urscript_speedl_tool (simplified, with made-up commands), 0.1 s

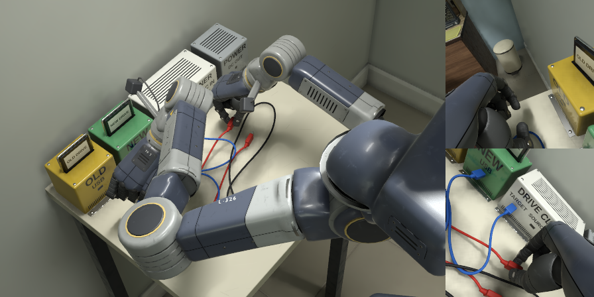R -59 1057 917, 1 100 0, -89 1 45, 0, tips 15 38 125, 16 56 126, 7 45 63, -10 42 56, -22 42 51. L -259 1028 733, -27 95 16, 61 4 79, 10, tips 18 -29 106, 18 -65 108, 6 -44 74, -10 -40 66, -21 -39 59. Base. Camera 1112, -6 78 62, 100 7 0

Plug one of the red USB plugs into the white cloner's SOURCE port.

right: speedl(in_tool([-0.006, -0.003, -0.006, -0.17, 0.00, 0.00]), a=5)
right: rq_move(254)
right: set_thumb([0.000, 0.028, -0.015])
right: set_index([0.008, -0.031, -0.017])
right: set_middle([0.000, 0.000, 0.000])
right: set_ring([0.004, 0.011, -0.006])
right: set_little([0.000, 0.000, 0.000])
left: speedl(in_tool([0.005, 0.010, -0.006, -0.15, -0.01, 0.00]), a=5)
left: rq_move(227)
left: set_thumb([0.000, 0.000, 0.000])
left: set_index([0.000, 0.000, 0.000])
left: set_middle([0.000, 0.000, 0.000])
left: set_ring([0.000, 0.000, 0.000])
left: set_little([0.000, 0.000, 0.000])
set_base([0.000, 0.000, 0.00])
